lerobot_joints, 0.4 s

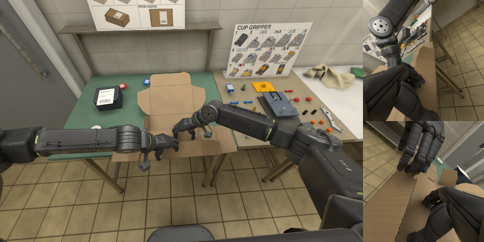R joints 56 34 -76 89 82 -50 -33, 503 -46 864, 1 1 -100, 21 98 1, 61, tips 13 2 104, 17 76 105, 4 77 105, -10 77 102, -23 77 91. L joints 74 44 -104 122 46 -40 33, 403 29 906, 2 -4 -100, -47 88 -5, 61, tips 12 -3 105, 18 -77 105, 3 -76 105, -9 -76 102, -26 -80 90. Torso joints 772. Base. Camera 128 -6 1437, 63 -5 -77, -7 -100 0
{"right_j1.pos": 56.1, "right_j2.pos": 34.1, "right_j3.pos": -76.1, "right_j4.pos": 88.8, "right_j5.pos": 81.7, "right_j6.pos": -50.0, "right_j7.pos": -32.9, "right_grip.pos": 76, "right_thumb_x.pos": 13.3, "right_thumb_y.pos": 2.3, "right_thumb_z.pos": 104.2, "right_index_x.pos": 17.4, "right_index_y.pos": 76.1, "right_index_z.pos": 104.8, "right_middle_x.pos": 3.6, "right_middle_y.pos": 76.6, "right_middle_z.pos": 105.1, "right_ring_x.pos": -10.2, "right_ring_y.pos": 77.0, "right_ring_z.pos": 102.1, "right_little_x.pos": -22.6, "right_little_y.pos": 77.2, "right_little_z.pos": 90.9, "left_j1.pos": 74.4, "left_j2.pos": 43.6, "left_j3.pos": -103.7, "left_j4.pos": 122.0, "left_j5.pos": 46.2, "left_j6.pos": -40.0, "left_j7.pos": 32.6, "left_grip.pos": 76, "left_thumb_x.pos": 12.3, "left_thumb_y.pos": -2.6, "left_thumb_z.pos": 104.6, "left_index_x.pos": 17.5, "left_index_y.pos": -76.5, "left_index_z.pos": 105.3, "left_middle_x.pos": 3.3, "left_middle_y.pos": -76.2, "left_middle_z.pos": 105.1, "left_ring_x.pos": -9.2, "left_ring_y.pos": -76.0, "left_ring_z.pos": 101.9, "left_little_x.pos": -25.7, "left_little_y.pos": -80.3, "left_little_z.pos": 89.8, "t1.pos": 771.7, "forward.pos": 0.0, "left.pos": 0.0, "turn_left.pos": 0.0}

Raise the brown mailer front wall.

{"right_j1.pos": 55.4, "right_j2.pos": 33.8, "right_j3.pos": -76.5, "right_j4.pos": 87.8, "right_j5.pos": 81.4, "right_j6.pos": -49.6, "right_j7.pos": -33.1, "right_grip.pos": 58, "right_thumb_x.pos": 19.2, "right_thumb_y.pos": 7.0, "right_thumb_z.pos": 105.1, "right_index_x.pos": 17.3, "right_index_y.pos": 76.1, "right_index_z.pos": 104.8, "right_middle_x.pos": 3.3, "right_middle_y.pos": 69.5, "right_middle_z.pos": 106.1, "right_ring_x.pos": -10.2, "right_ring_y.pos": 77.2, "right_ring_z.pos": 102.1, "right_little_x.pos": -23.2, "right_little_y.pos": 78.7, "right_little_z.pos": 90.0, "left_j1.pos": 85.6, "left_j2.pos": 48.3, "left_j3.pos": -106.2, "left_j4.pos": 121.8, "left_j5.pos": 70.2, "left_j6.pos": -36.0, "left_j7.pos": 10.8, "left_grip.pos": 63, "left_thumb_x.pos": 13.4, "left_thumb_y.pos": -13.5, "left_thumb_z.pos": 104.6, "left_index_x.pos": 17.5, "left_index_y.pos": -70.8, "left_index_z.pos": 105.3, "left_middle_x.pos": 3.3, "left_middle_y.pos": -73.2, "left_middle_z.pos": 105.1, "left_ring_x.pos": -10.9, "left_ring_y.pos": -73.2, "left_ring_z.pos": 101.9, "left_little_x.pos": -22.7, "left_little_y.pos": -75.5, "left_little_z.pos": 91.5, "t1.pos": 771.5, "forward.pos": 0.1, "left.pos": 0.1, "turn_left.pos": 0.0}
